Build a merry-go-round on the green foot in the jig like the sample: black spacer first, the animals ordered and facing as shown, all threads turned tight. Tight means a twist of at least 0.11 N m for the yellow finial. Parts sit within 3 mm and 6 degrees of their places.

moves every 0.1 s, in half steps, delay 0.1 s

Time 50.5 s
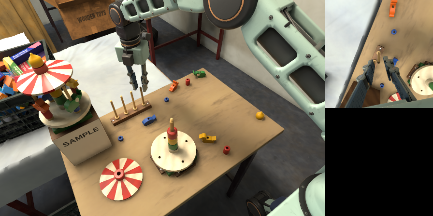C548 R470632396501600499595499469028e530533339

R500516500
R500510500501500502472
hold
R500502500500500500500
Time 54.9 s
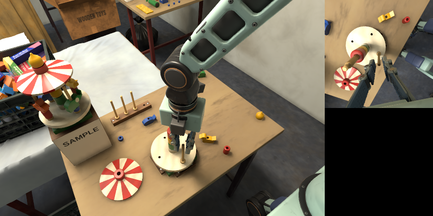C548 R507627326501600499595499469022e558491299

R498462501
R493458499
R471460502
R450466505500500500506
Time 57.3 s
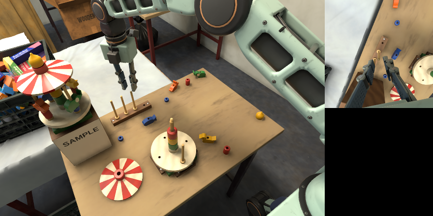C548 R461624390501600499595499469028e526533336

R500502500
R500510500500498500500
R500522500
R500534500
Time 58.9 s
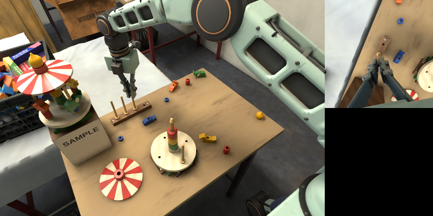C548 R462634390501600499595499470007e525537337

R500486500
R502472499
R508468493
R520474482500500500500
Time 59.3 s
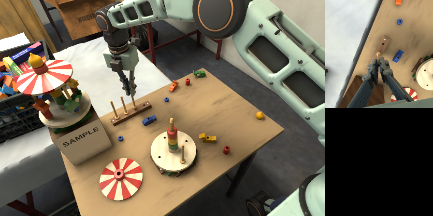C548 R462630390501600499595499470007e526534337

R536476466
R554478449
R567482440
R572486435e547422453
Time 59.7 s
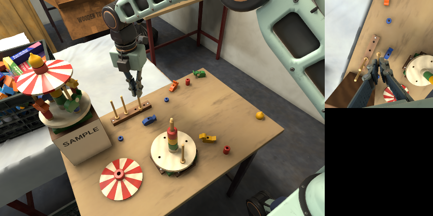C548 R475625379500600500595500470007e536518330

R573490434
R575492429
R578494430
R576496431
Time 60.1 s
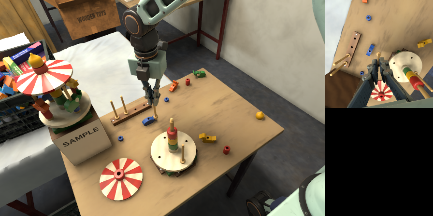C548 R489623366500600500595500470007e546504320

R576498431
R574498432
R568500437
R560502447
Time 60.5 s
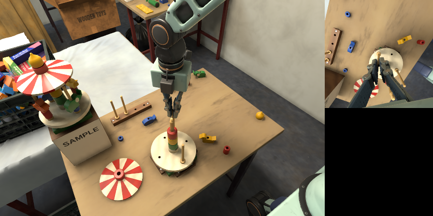C548 R505623351500600500595500470007e556495309

R544504460
R529504475
R514504488
hold
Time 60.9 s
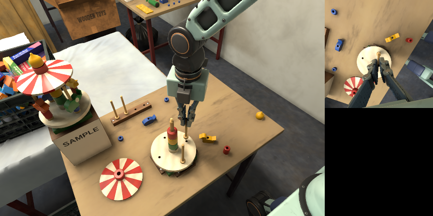C548 R512623345500600499595499470007e560492305

R500500500
hold
R500502500
R500510500
R500520500
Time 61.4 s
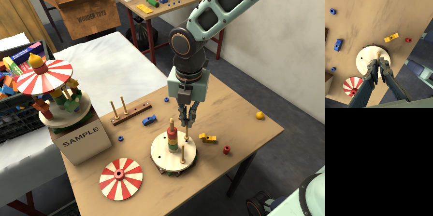C548 R512624345501600499595499470007e560492306

R500526500
R500522500
R500514500
hold
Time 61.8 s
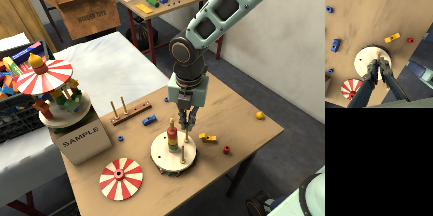C548 R512629345501600499595499470007e558494308

hold
hold
hold
hold
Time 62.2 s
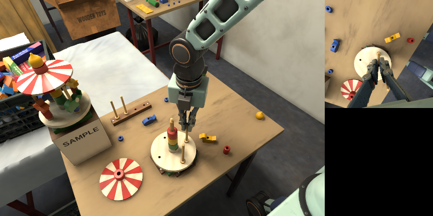C548 R512629345501600499595499470007e558494308

R500498500500502500515
hold
hold
R498496501
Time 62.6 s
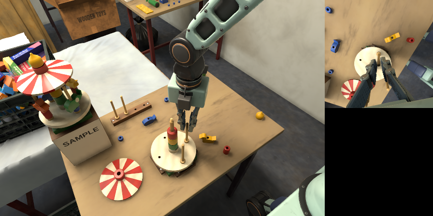C548 R512629345501600499595499469022e558494308

R500486500
R500474500
R500464500
R495462503
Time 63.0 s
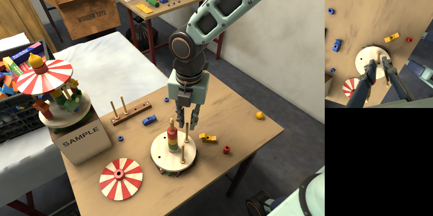C548 R512624345501600499595499469022e560492305

R482468512
R465480524500498500506
R443488538
R430494548500500500500
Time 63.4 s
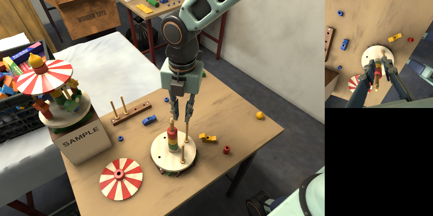C548 R505618350501600499595499470028e558493307

R421498555
R416502558
R417504557
R417506557e442550539
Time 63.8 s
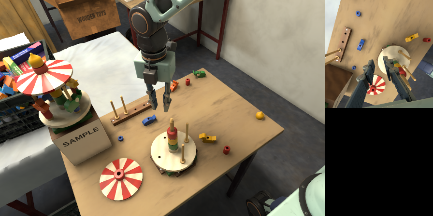C548 R487618362501600499595499470028e547502318

R416508555
R414508555
R417510557
R419510556501502502500
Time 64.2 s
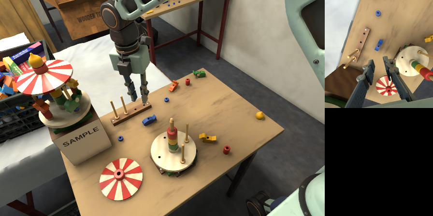C548 R469620374501600499595498470028e534516327

R423512551
R434510546
R450510534
R467508523
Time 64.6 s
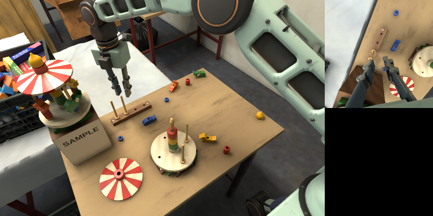C548 R455623383501600498595498469028e523534333

R483504511
hold
hold
hold
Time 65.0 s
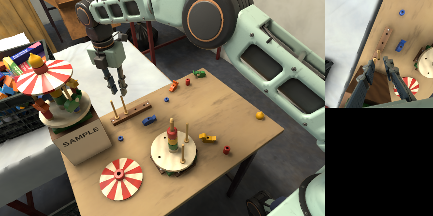C548 R453624385501600499595499469028e521537333

R501510502
R501522502
R500534500500498500500
R500538500
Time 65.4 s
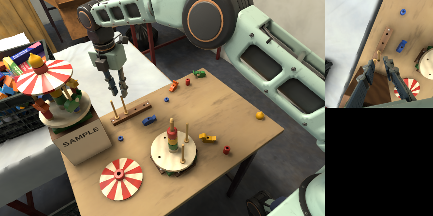C548 R453628385501600499595499469028e521538334

R498534501
R500526500
R500514500
R500508500503500501472
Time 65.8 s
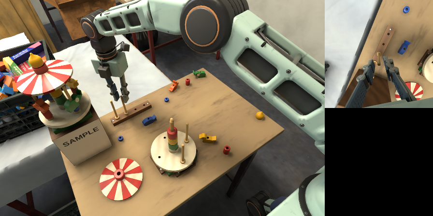C548 R453633385501600499595499470028e520540335

R500506500
R499504498500500500500
hold
hold
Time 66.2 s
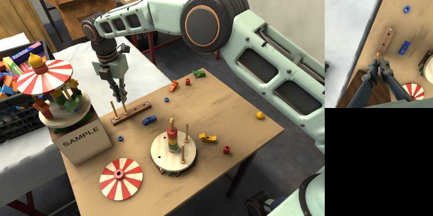C548 R453634385501600500595499469007e520540334

R500486500
R502470499
R508464486
R519470469
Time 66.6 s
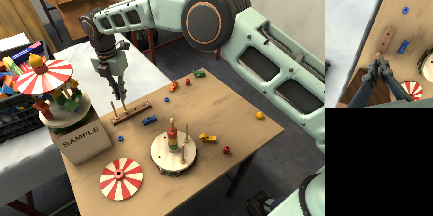C548 R454629383500600500595500470007e522536333

R535474447
R547476428
R556482414
R559488408
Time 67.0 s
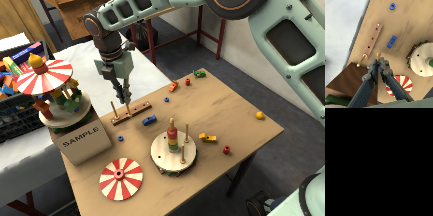C548 R462624370500600501595501469007e530518326

R562492406
R562494406
R561496407
R560498405
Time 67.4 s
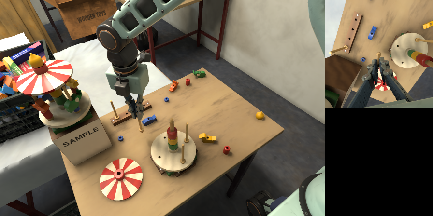C548 R476623350500600501595500469007e540504314

R556498412
R550500422
R537504443
R524506461
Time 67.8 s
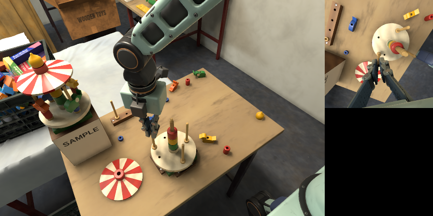C548 R487623333500600501595500469007e548496305

R510504481
R503502494
hold
hold
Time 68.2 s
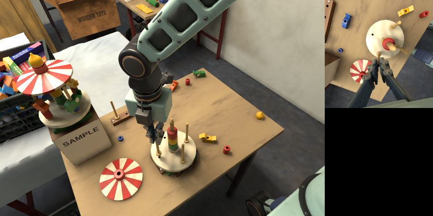C548 R488623331501600500595499470007e549495304

R500512500
R500522500e483508502
R500526500499500498500
R499522498
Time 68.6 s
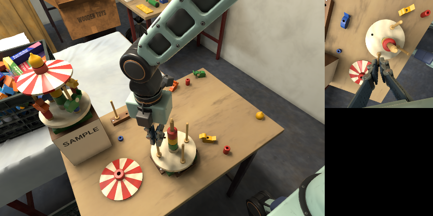C548 R488628331502600499595498469007e546497305

R500514500
hold
hold
hold
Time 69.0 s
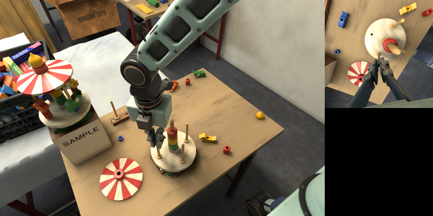C548 R488629331501600500595499470007e545497306

hold
R500498500500500500515
R500498500501500502500
hold
R500498500
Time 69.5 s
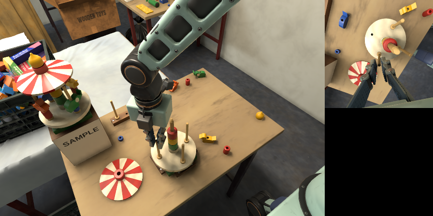C548 R488629331501600500595499470022e546497305

R500486500
R500470500
R498462501
R494460506
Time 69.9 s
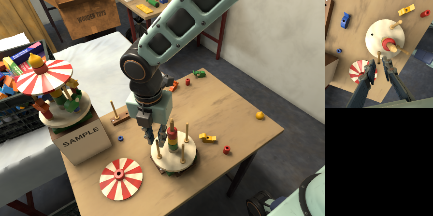C548 R488623331500600500595500470022e548495303

R482470521
R465480540500500500506
R448490559
R437496572
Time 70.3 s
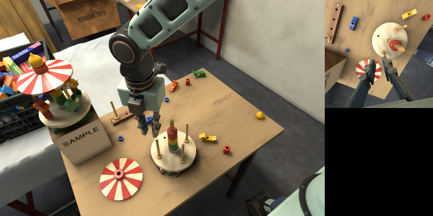C548 R479618341501600500595499470028e546498307

R432502579
R430504580
R429506578
R429508578
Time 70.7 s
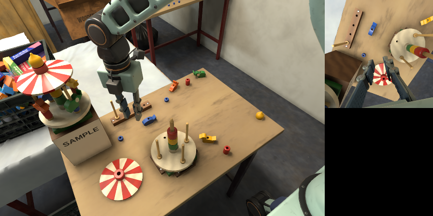C548 R466619355501600499595499470028e534510318

R427510579501502502500
R431512577
R433512573501500502500
R440512565
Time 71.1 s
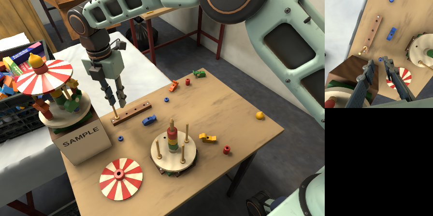C548 R451621372502600499595498469028e522528328

R454512548
R468510534
R485504518
hold
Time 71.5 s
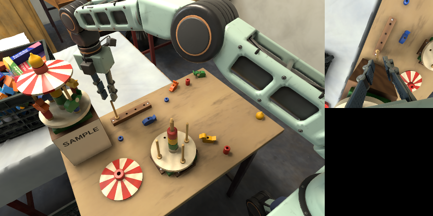C548 R444624379501600499595499469028e516543331

R498498501
hold
R498502501
R500510500
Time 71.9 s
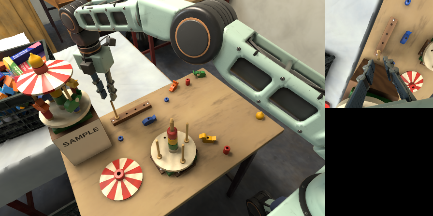C548 R444624379501600499595499469028e516543331

R500522500
R500532500
R500538500
R500534500
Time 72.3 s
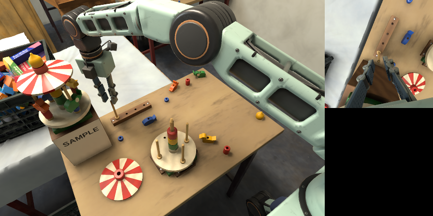C548 R444630379501600499595499469028e515545332

R501524502
R501514502
R500510500500500500472
hold
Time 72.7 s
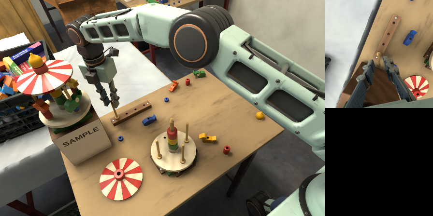C548 R444634380501600499595499469026e515546332

R500502500
hold
hold
R500488500
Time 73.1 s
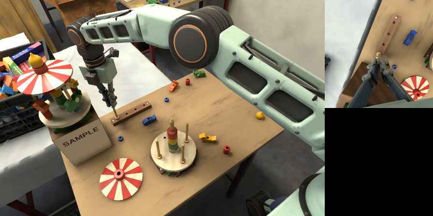C548 R444634379501600499595499469007e515546332

R502474499
R510466492
R522468486
R543472474
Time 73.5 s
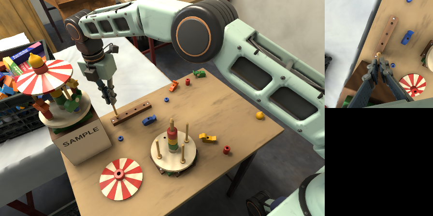C548 R446628378500600499595499469006e518539331

R564476462
R577482453
R586486448e556408465
R588490444
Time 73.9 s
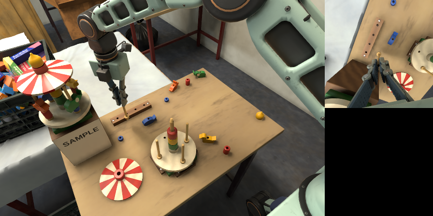C548 R461624369500600500595500469006e530518325

R588492444
R587496447
R587498447
R579500452
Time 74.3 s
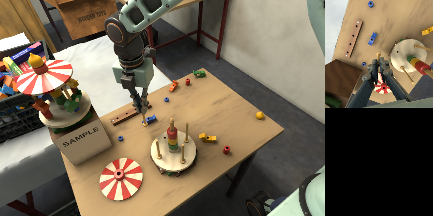C548 R481623357500600500595500469006e542504317

R568502458
R551504467
R532504480
R518504490
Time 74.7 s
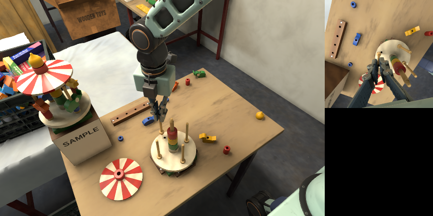C548 R492623350500600500595500469006e549498312

hold
hold
hold
R497512499
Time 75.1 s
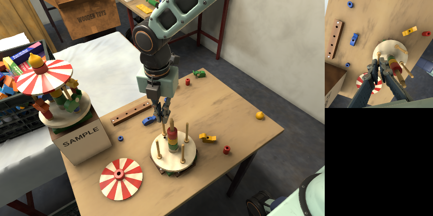C548 R493623350501600499595499469006e549498312

R499522498
R500526500
R500522500
R500514500
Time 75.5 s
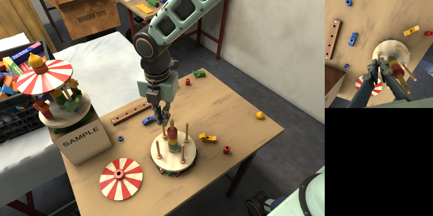C548 R493628350501600499595499469006e547500314

hold
hold
hold
R500498500502500499515
hold
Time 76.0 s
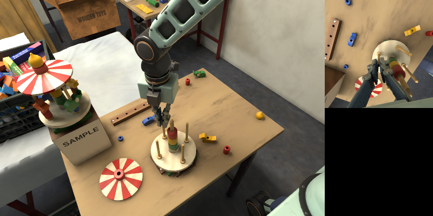C548 R493629350501600499595499469007e547500314

hold
R500498500
R500486500
R500472500
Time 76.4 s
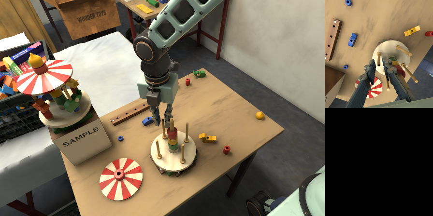C548 R493628350501600500595499469022e548499313

R501464502
R500464504
R500476521
R502494540500498500519
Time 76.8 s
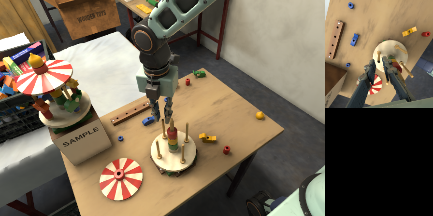C548 R493621351501600500595499469022e550497312

R504512564499496498500
R505524579499494498500
R505534591500492500500
R504540594501490502500
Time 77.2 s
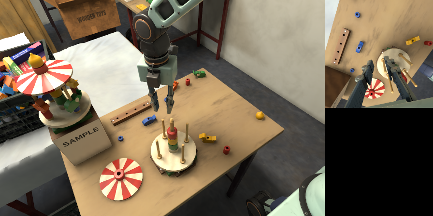C548 R493624365502600499596498472041e548504322

R504542594501488502500
R506544593500488500500
R505544591501488502500
R504546589503490501500
